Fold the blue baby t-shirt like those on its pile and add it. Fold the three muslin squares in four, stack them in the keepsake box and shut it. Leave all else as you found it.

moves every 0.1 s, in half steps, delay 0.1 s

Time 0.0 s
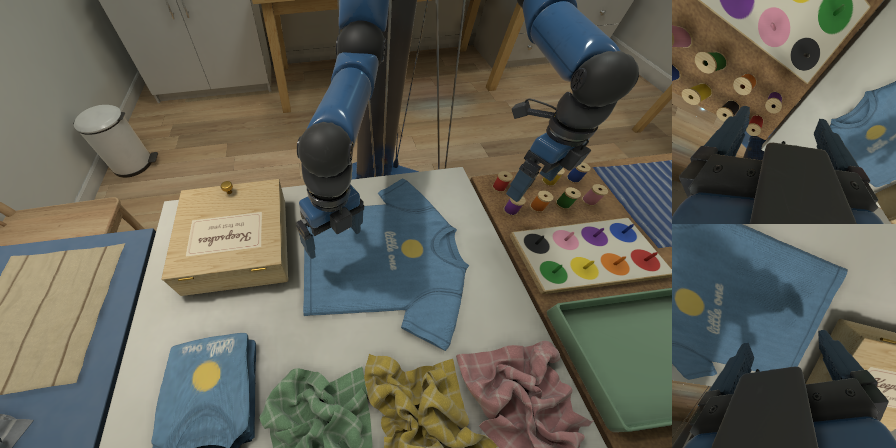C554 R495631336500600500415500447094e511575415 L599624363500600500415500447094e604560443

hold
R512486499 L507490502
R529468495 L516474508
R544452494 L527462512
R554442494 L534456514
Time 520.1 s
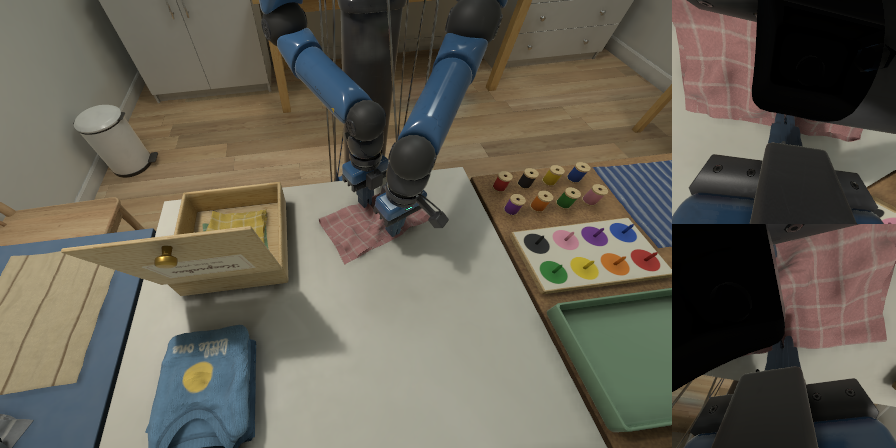C554 R514651377502600495414500449003e470574445 L528649354497600505586500551002e565567419

L502508499500500500510
L500504500500500500508
L500502500
hold
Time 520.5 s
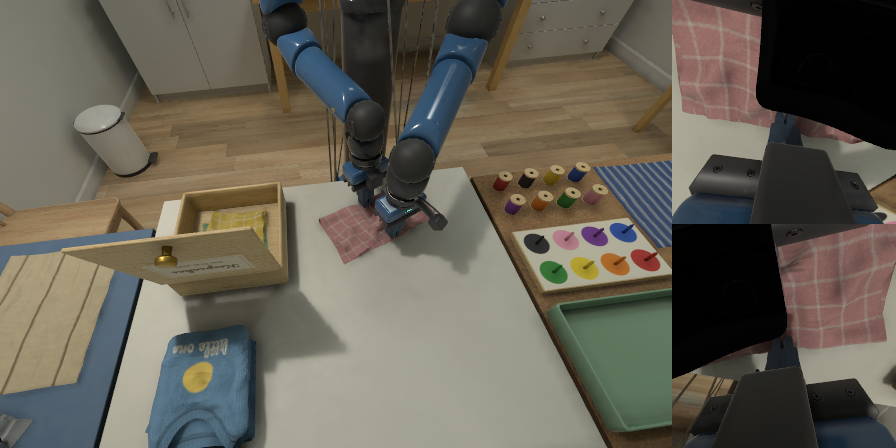C554 R514651377502600495414500449003e470574445 L528651354497600505586500551009e565567418

hold
hold
L500502500500500500497
hold
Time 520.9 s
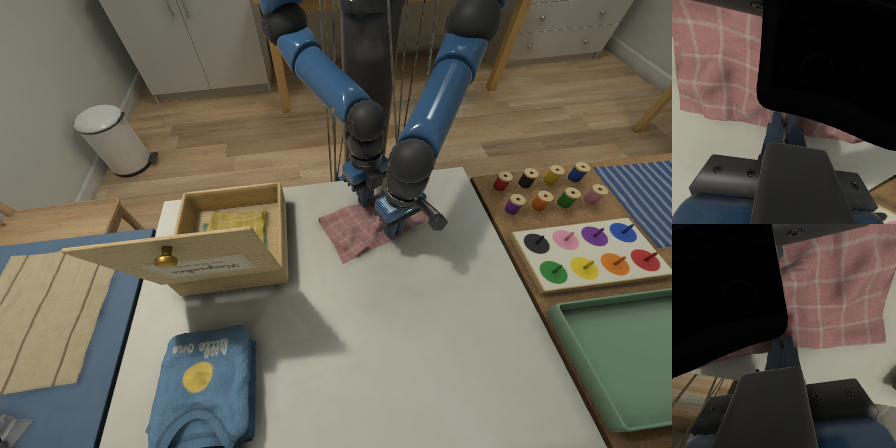C554 R514651377502600495414500449003e470574445 L528651354497600505586500551010e565567418

L500502500500500500506
hold
hold
hold
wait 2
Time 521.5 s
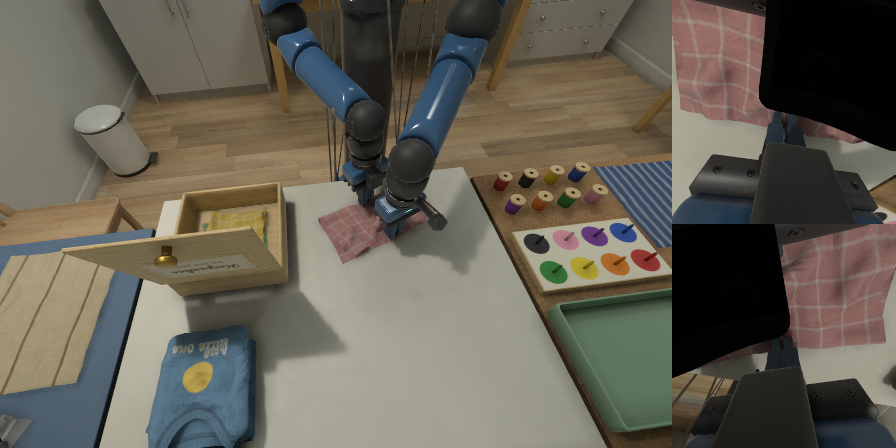C554 R514651377502600495414500449003e470574445 L528651354497600505586500551009e565567418

L501502502500500500509
hold
L501502502502500499508
hold
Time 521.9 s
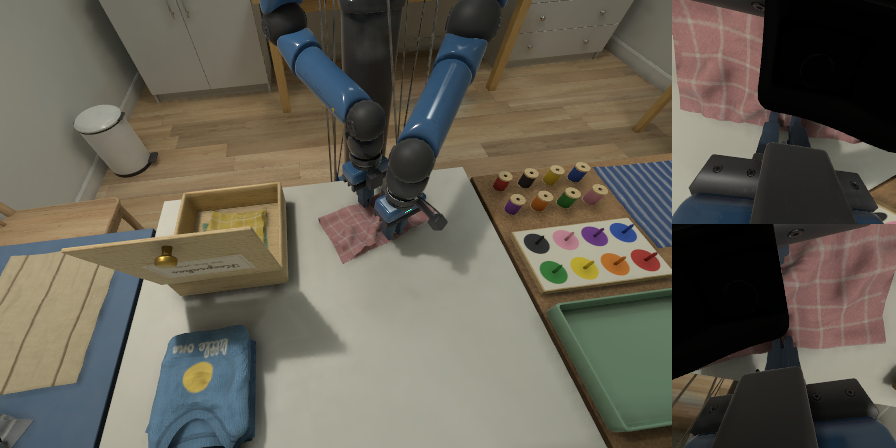C554 R514651377502600495414500449003e470574445 L528651354497600504586500551017e565567418

L500502500500500500509
hold
L501502502500500500509
hold
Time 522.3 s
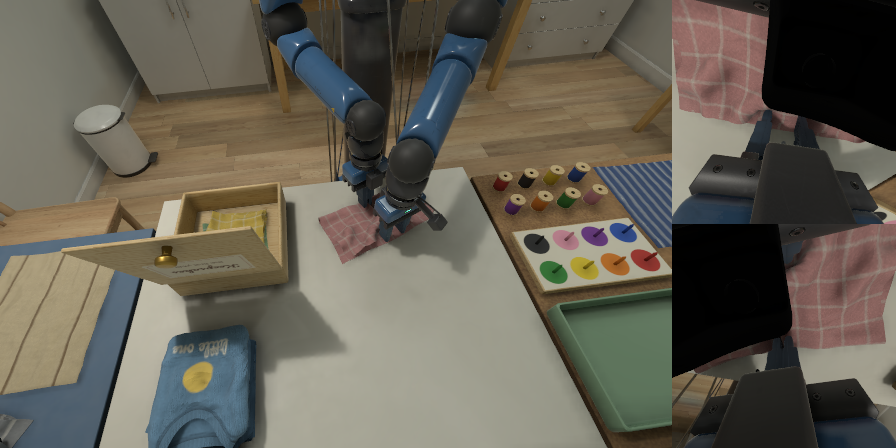C554 R514651377502600495414500449003e470574445 L528651354497600505586500551034e565567418

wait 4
L501502502500500500490
L501502502500500500490
L500502500501500502490
hold
L501502502500500500490
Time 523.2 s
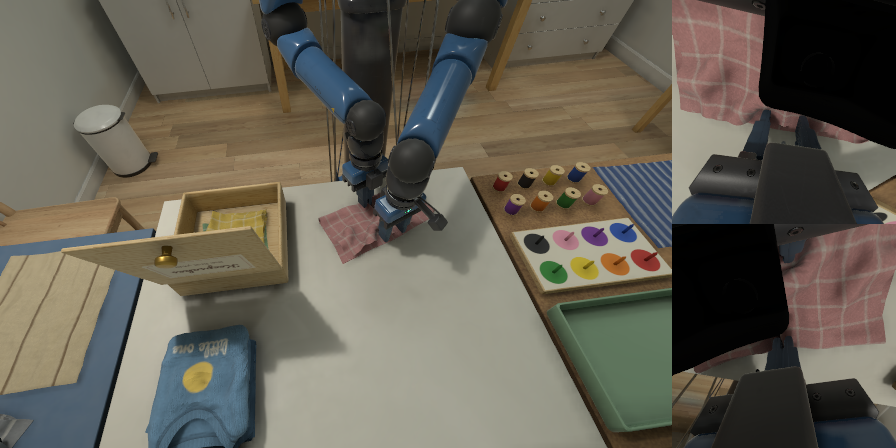C554 R514651377502600495414500449003e470574445 L528651354497600505586500551033e565567418

L501504502500500500490
L500504500500500500490
L500502500500500500490
L501502502500500500491
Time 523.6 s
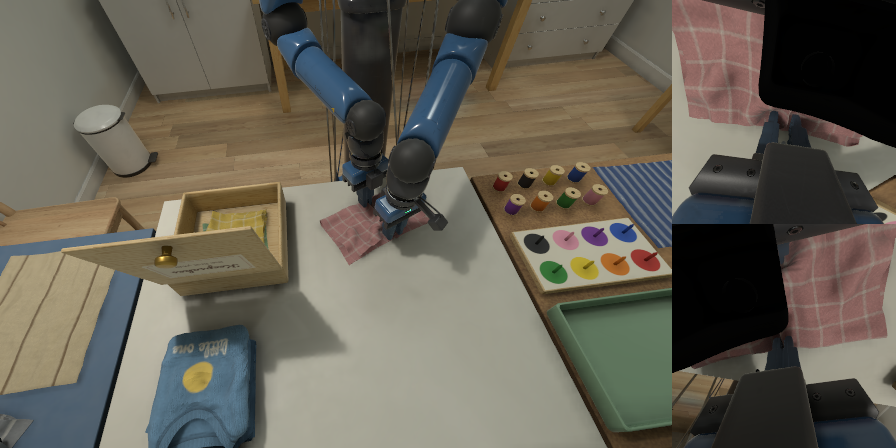C554 R514651377502600495414500449003e470574445 L528651354497600505586500551013e565567418

L501504502500500500493
hold
L501502502502500499495
hold
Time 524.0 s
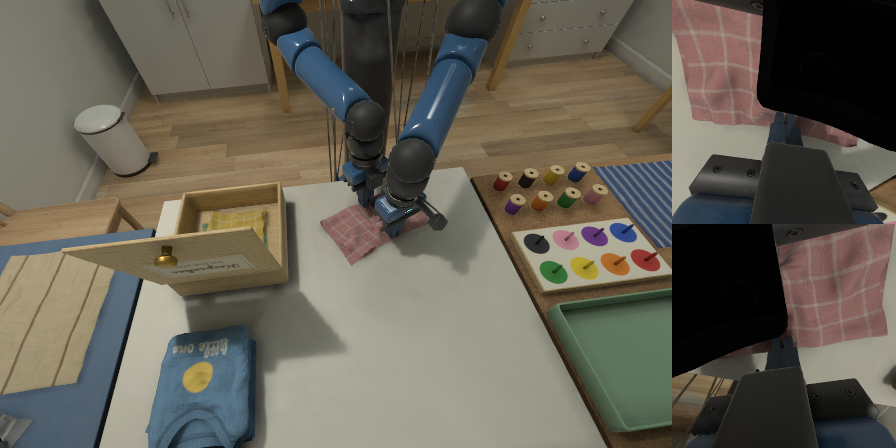C554 R514651377502600495414500449003e470574445 L528651354497600504586500551002e565567418

hold
hold
hold
R500486500 L500488500498500501500
R500470500498498501500 L500472500
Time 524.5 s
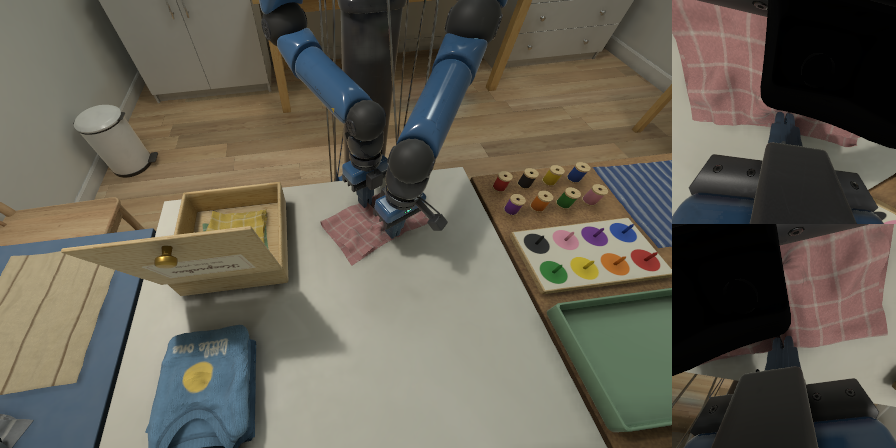C554 R514651377502600495414500449003e470574445 L528651354497600505586500551002e565566418

R500460500 L500460500500498503500
R498456501500498503500 L500456500500498503500
R498452501 L501452502
R501450502498500504500 L500450500498500501500
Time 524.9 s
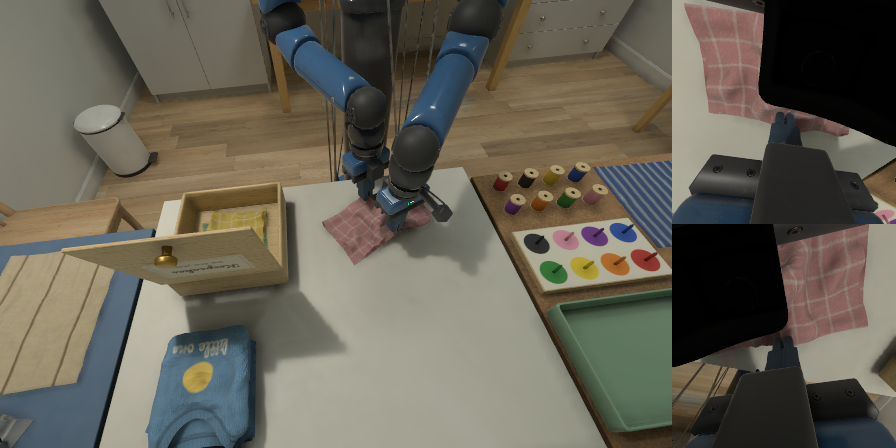C554 R514643377502600494415498448003e469574446 L528643354496600504585502552002e567568421

R501450502 L500450500
R500450500498496501500 L500450500500496503500
R499448496495486504500 L504448499496486505500
R498448491495476506500 L510448500495476506500
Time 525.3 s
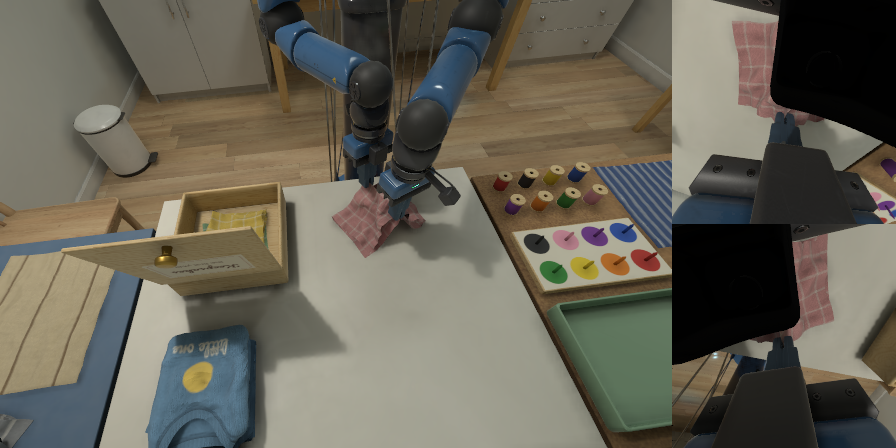C554 R514632377500600493415496447003e468573447 L528632354494600503585503553002e568569423

R499446486493470508500 L516446501493470508500
R500444480493468508500 L520444500493468508500
R497444477493468508500 L524446499493468508500
R495446474493470508500 L522448499492470506500
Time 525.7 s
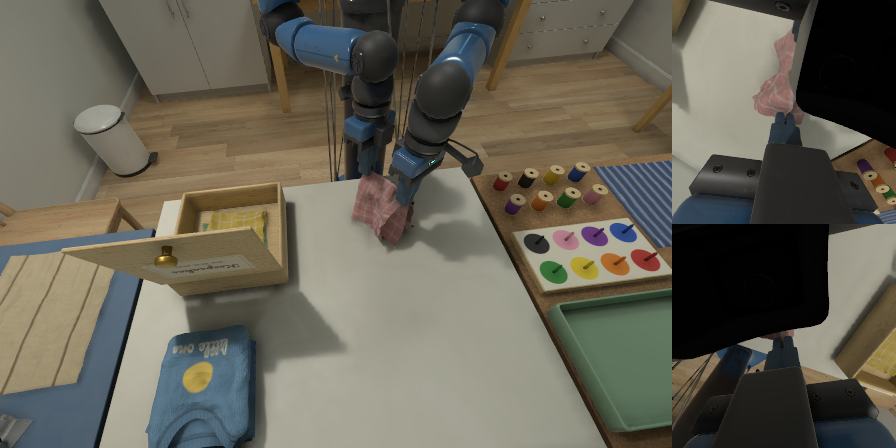C554 R513620374497599488429489431003e469574445 L532620354489599496571511569002e572571428

R497452472492470509500 L517454499492470506500
R495460474492470509500 L514458499493470508500
R495466476492468506500 L510464503494468505500
R495468476491466502500 L504468505491466502500
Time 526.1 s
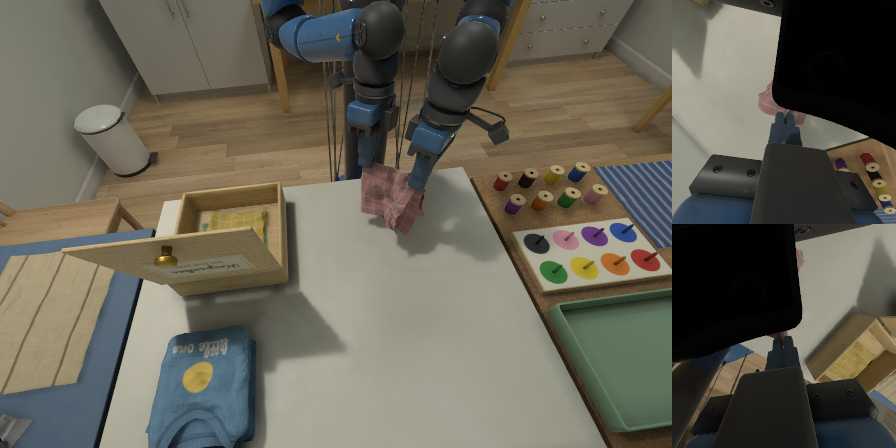C554 R512609368495598481448481417003e471574442 L536609354485598487553519583002e574572432

R493470475491466502500 L500472507491466502500
R493472475491466502500 L500474510491466502500
R492476473490466503500 L500476513491466502500
R493478475490466503500 L500478513491466502500
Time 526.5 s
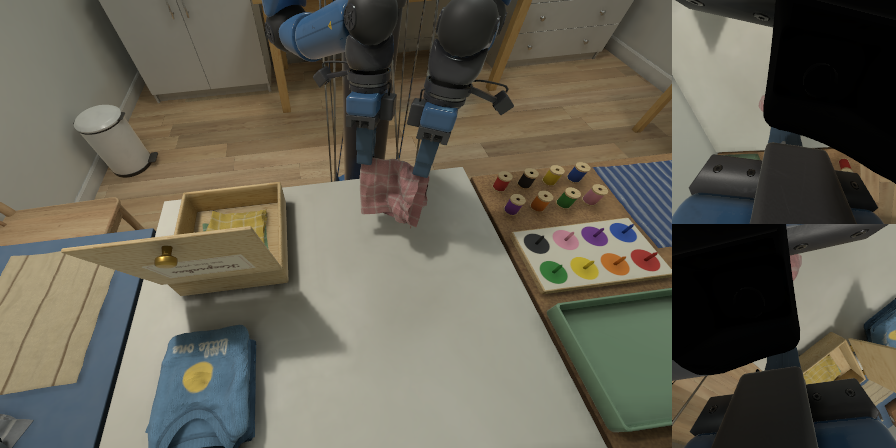C554 R511602363499597474471475408003e472574441 L536603355488597477529525592002e575573436

R493480478491466502500 L500480513491466502500
R493480478491466502500 L499480511491464502500
R494484482490466503500 L500484510491464502500
R495488486490468503500 L500488507491468502500
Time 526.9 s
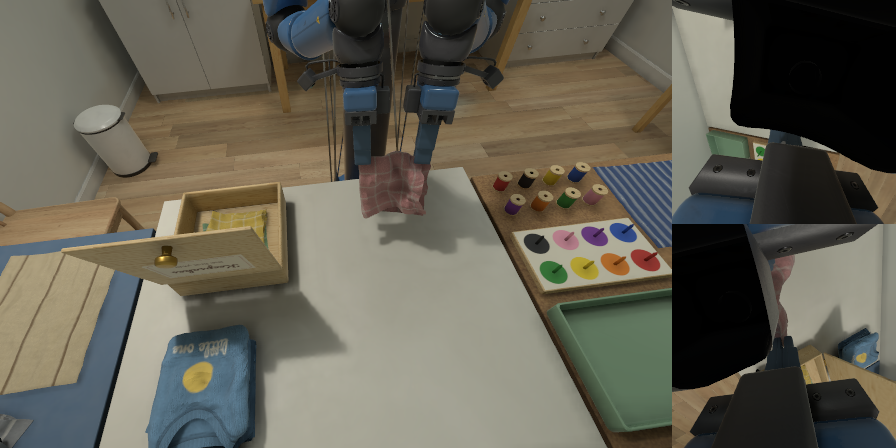C554 R510598357505594468496468405003e473574441 L536598358494595468504532595002e576573440

R498494494494480502500 L501494504494482502500
hold
hold
hold
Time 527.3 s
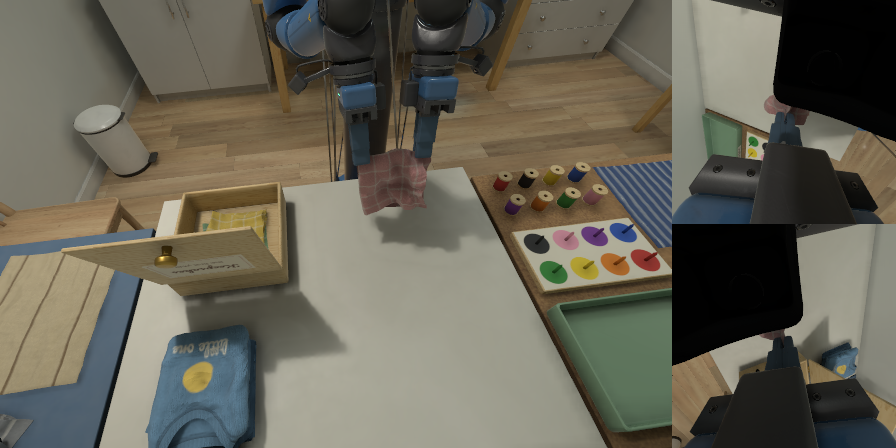C554 R509596356509593464512464408003e472574443 L536596359498593464489536593002e577574442

hold
hold
hold
L500498500500498500500
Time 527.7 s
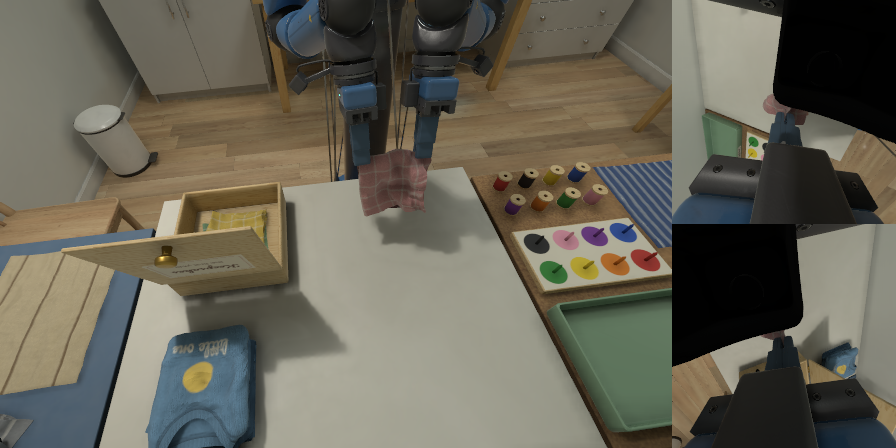C554 R509596356509593464511464408003e472574443 L536597359498593464489536593002e577574442

hold
L500500500
hold
hold
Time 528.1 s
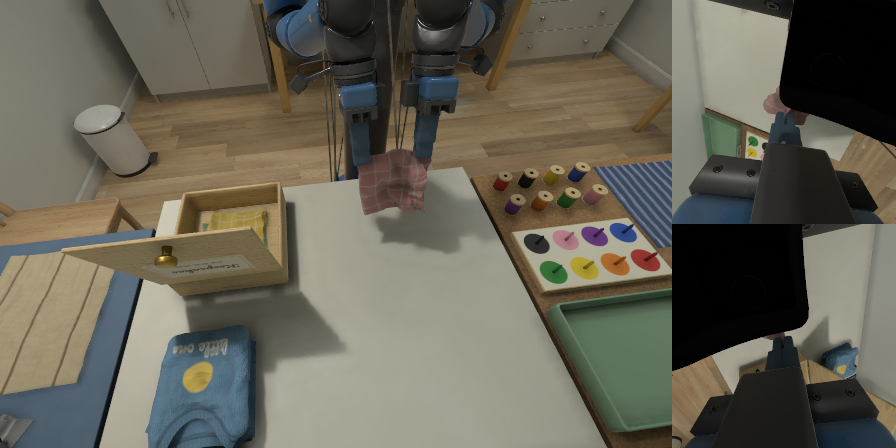C554 R509596356509593464511464408003e472574443 L536596359498593464489536593002e577574442

hold
hold
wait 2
B500499500
B499495500
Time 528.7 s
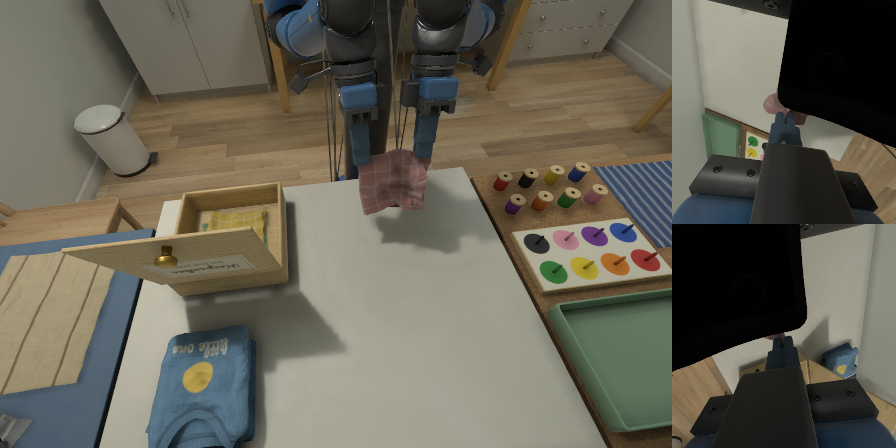C554 R509596356509593464511464408003e472574443 L536596359498593464489536593002e577574442

B498488500
B497481500
R493498500500500497500 B496475500
B495469500
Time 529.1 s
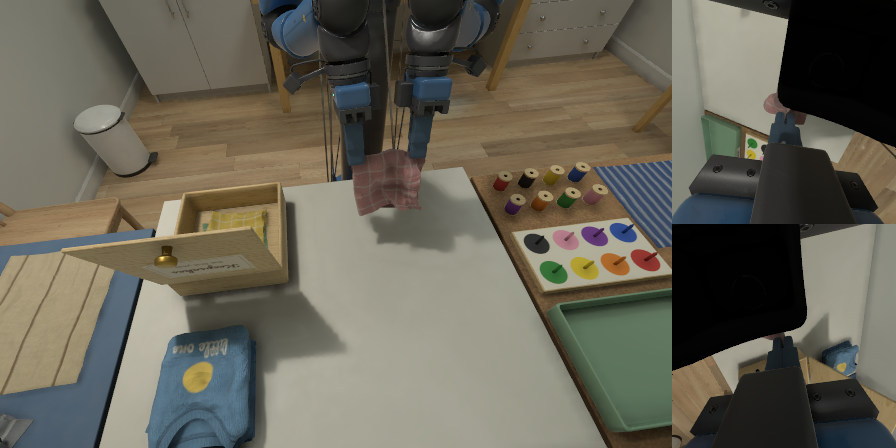C554 R505596356509593464511464408003e468574443 L533597359498593464488536593002e572574442

R494500499 B494463499
B494458499
B493455500
B492452500
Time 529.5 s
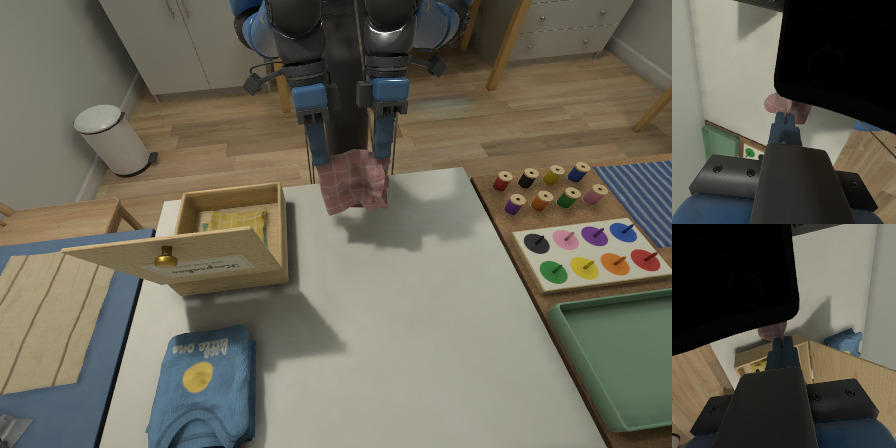C554 R488596356510593465511464407003e452574443 L516596359498593464489536593002e556574442

B492450500
B492449499
B492449499
B492449500
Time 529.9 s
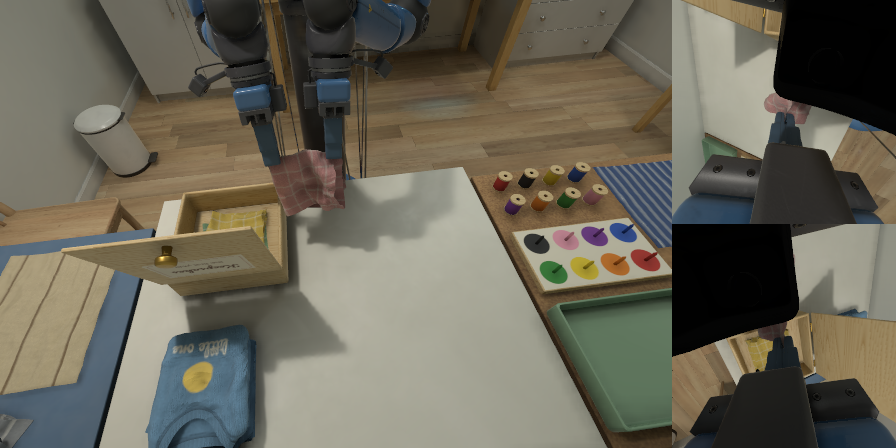C554 R466596357510593465511464407003e430574444 L493596360498593464489536593002e534574443

B492449500
B492452500
B493456499
B494460499
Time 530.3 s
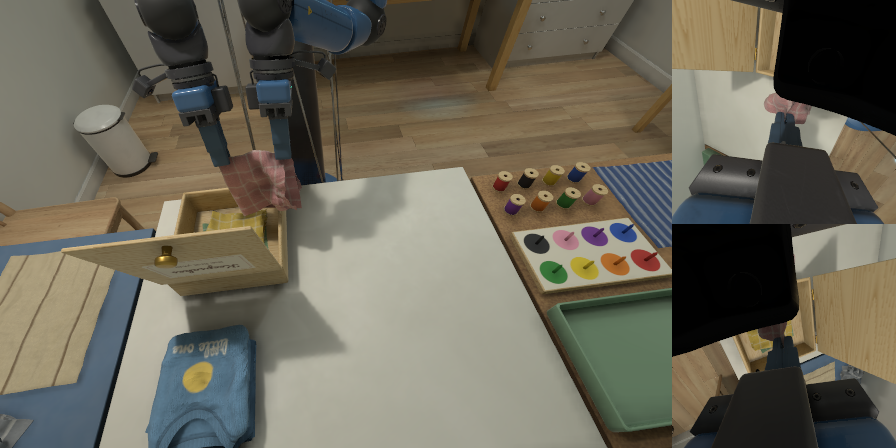C554 R443596358510593465511464407003e407574445 L471596361498593464489536593002e511574444

B495464500
B495469500
B496475500
B497482500
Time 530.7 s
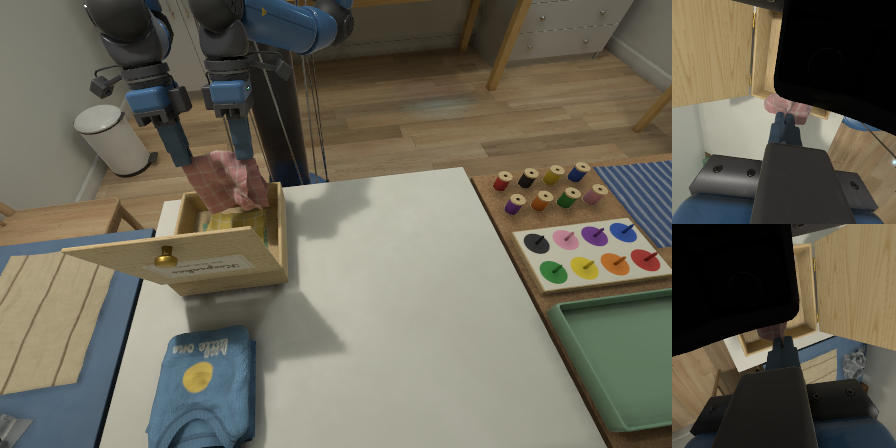C554 R428596358510593465511464407003e391574446 L455596361499593464489536593002e495574444

B498489500
hold
hold
hold
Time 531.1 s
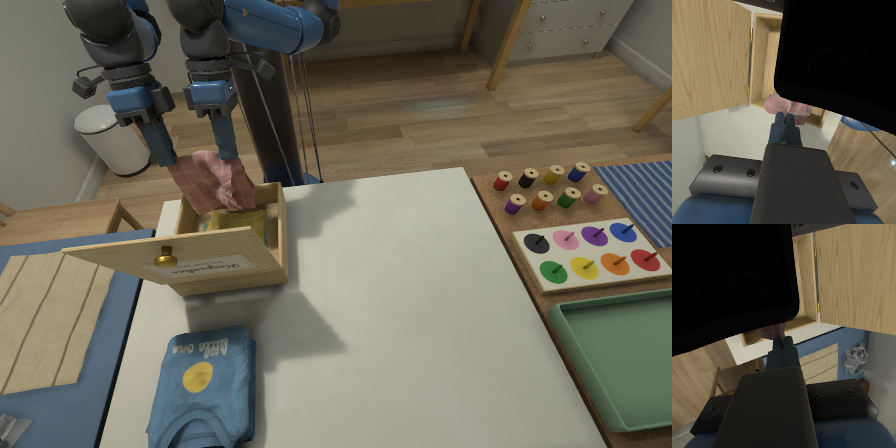C554 R421596359510593465510464407003e385574446 L448596362499593464489536593002e489574445

hold
hold
hold
hold
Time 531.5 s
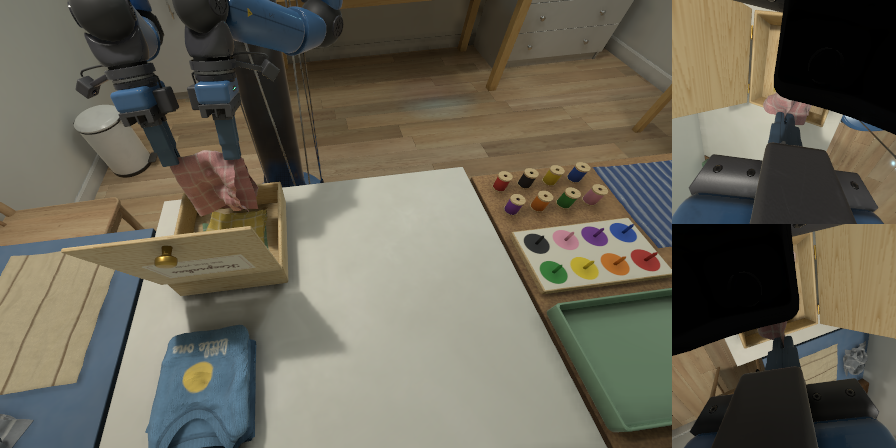C554 R422596359510593465511464407003e386574446 L449596362498593464489536593002e490574445

hold
hold
hold
hold
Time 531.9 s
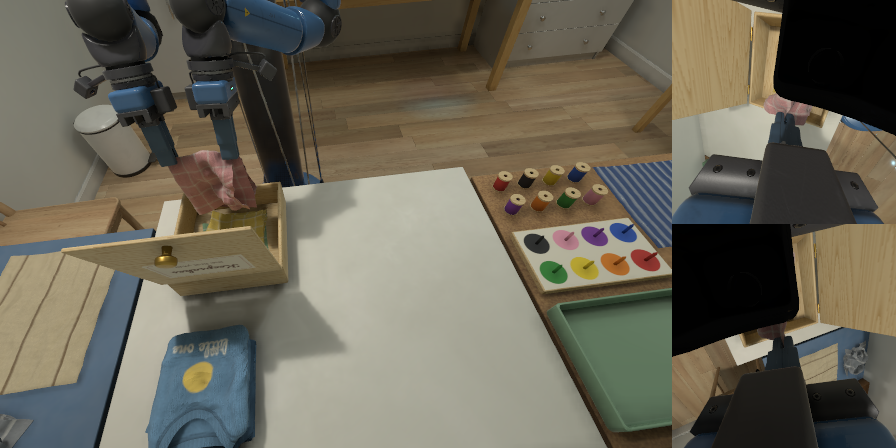C554 R421596359510593465510464407003e385574446 L449596362498593464489536593002e489574445

hold
R499500508 L502498509
R503498518 L503498518
R505498524498500501500 L505498524499500498500
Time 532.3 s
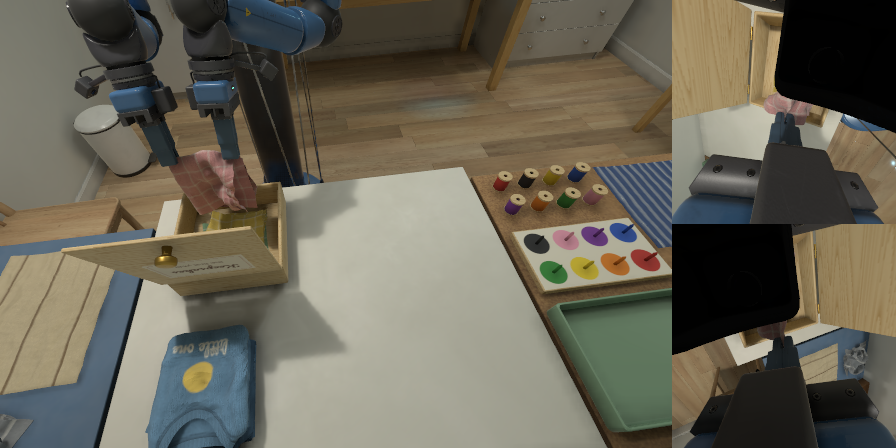C554 R421596359510593465510464407003e385574447 L449596362498593464489536593002e490574445

R505498526 L506498528497498500500
R503498530 L504498532497498500500
R498500537 L501500537
R494508555499498498500 L496508554
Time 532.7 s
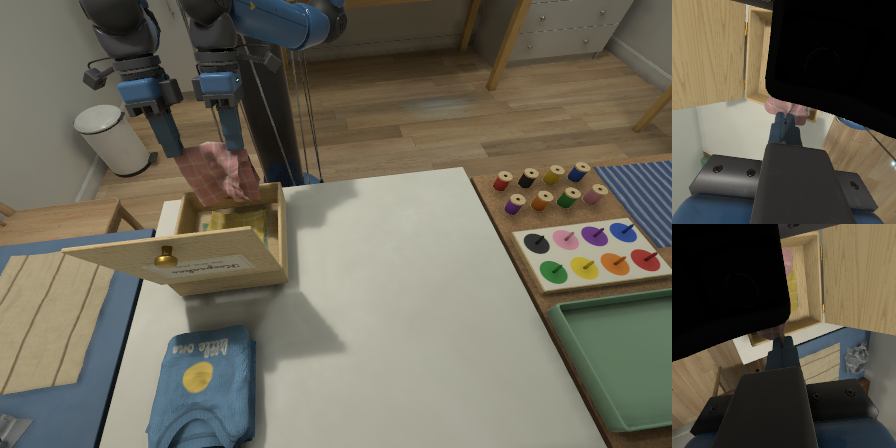C554 R422596365509593464511463408003e382573451 L450596368499593462489537592002e493574450

R491516570 L492514572
R490522573500500500500 L493522573
R493530563 L495530562
R497538532503500500500 L497538532503500500500
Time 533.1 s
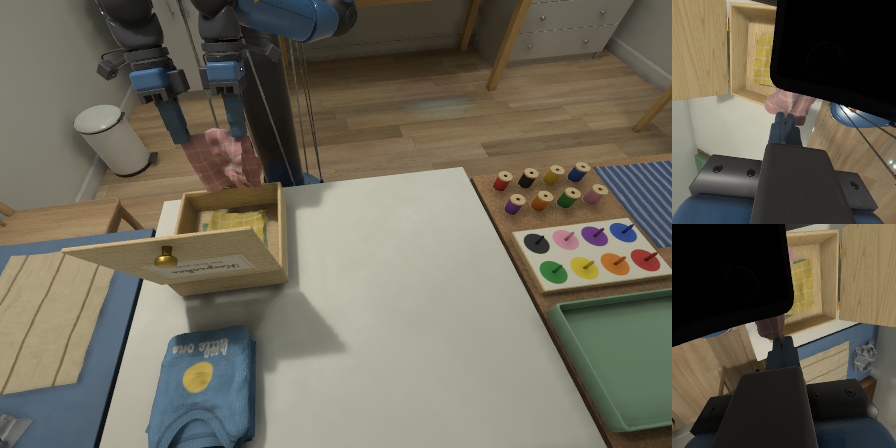C554 R421599378510593463511463408003e373570463 L449599382499593462489538592002e500574459

R501546504 L499546506
R501550489506500501500 L501550489506500501500
R502550483506500501500 L501550482506500501500
R504542469506500501500 L503542468507500502500
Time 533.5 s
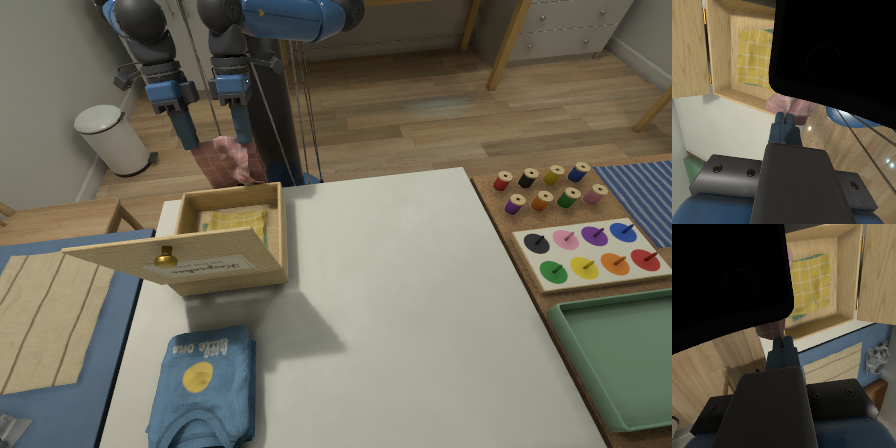C554 R421609382510593466511465407003e370568466 L448609386499593464489535593002e503573462

R505534454508500501500 L506536452508500501500
R507532437508500501500 L507532437508500501500
R509534423508500501500 L507532424508500501500
R509536420510500503500 L510536422508500501500
